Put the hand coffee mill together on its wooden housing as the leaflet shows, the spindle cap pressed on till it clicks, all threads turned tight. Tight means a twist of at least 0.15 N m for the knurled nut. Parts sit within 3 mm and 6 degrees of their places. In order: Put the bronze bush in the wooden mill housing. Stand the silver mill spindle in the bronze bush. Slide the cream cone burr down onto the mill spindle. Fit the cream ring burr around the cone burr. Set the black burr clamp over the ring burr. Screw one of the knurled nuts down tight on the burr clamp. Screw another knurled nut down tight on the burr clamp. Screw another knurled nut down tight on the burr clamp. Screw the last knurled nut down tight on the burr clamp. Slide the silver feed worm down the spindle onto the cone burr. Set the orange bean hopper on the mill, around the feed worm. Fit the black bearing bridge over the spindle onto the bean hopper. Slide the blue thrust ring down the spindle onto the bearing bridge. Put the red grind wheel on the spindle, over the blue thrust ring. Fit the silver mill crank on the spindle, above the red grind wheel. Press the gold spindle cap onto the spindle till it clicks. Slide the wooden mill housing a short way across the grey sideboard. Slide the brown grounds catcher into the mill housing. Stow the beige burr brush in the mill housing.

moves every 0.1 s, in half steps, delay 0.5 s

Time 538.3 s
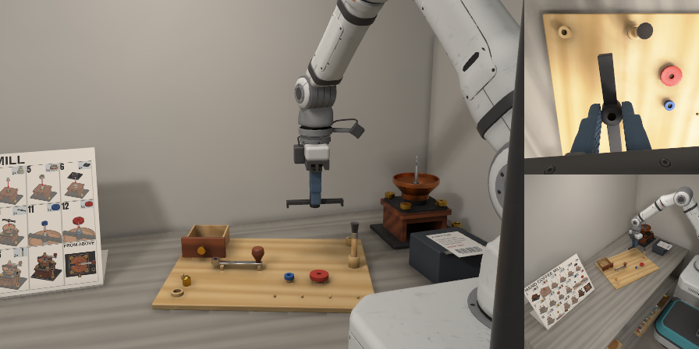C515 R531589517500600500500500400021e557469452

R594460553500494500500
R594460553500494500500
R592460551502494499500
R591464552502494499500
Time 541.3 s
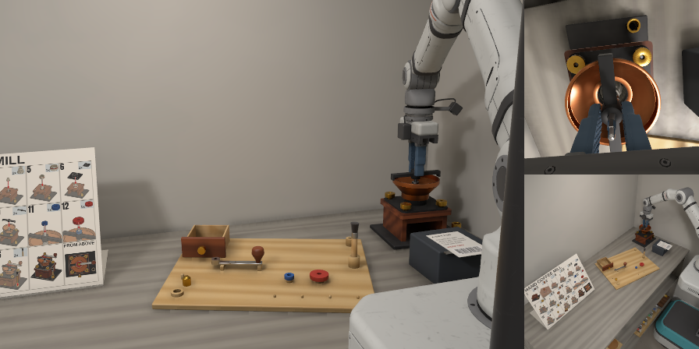C515 R592587552500600499515499401021e587484471

R500506500500500500509
hold
hold
R499490498
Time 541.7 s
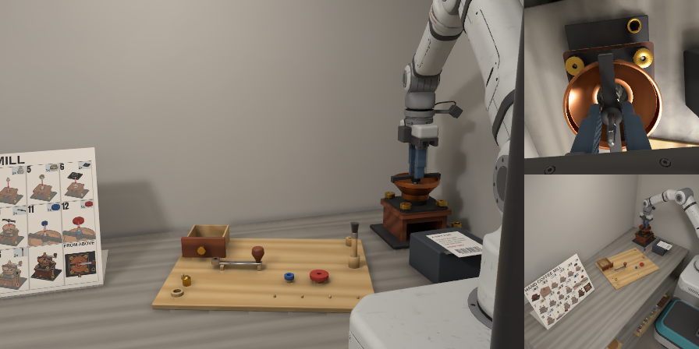C515 R593588552500600500515499401021e587484471

R499478498
R493472498500498500500
R484474495
R463478483501494502500
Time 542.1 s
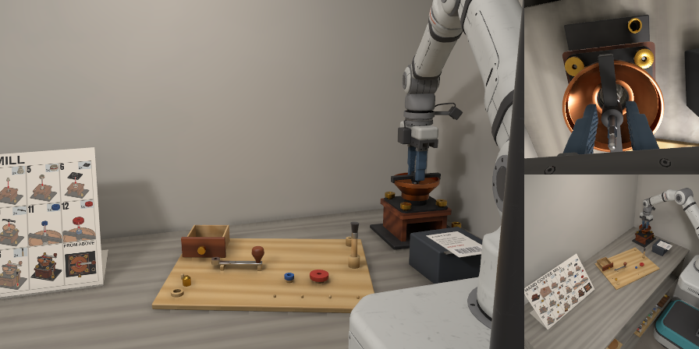C515 R593589552500600499515499401030e587484471

R436478468500486503500
R418482453498478504500
R411494444498470504500
R412508438498464504500
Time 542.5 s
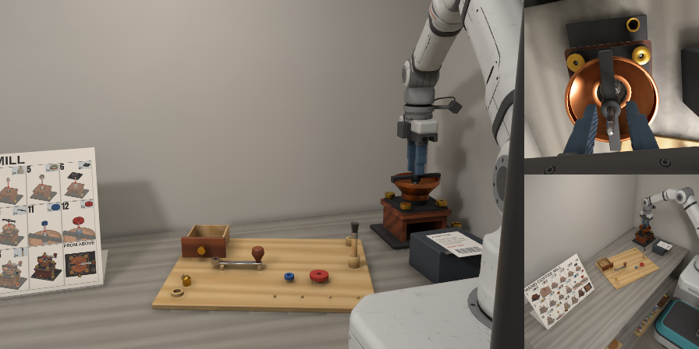C515 R592584552500600500516500401030e587483470

R414516434498460507500
R414522431496460508500
R419526431495458506500
R419528431496456505500
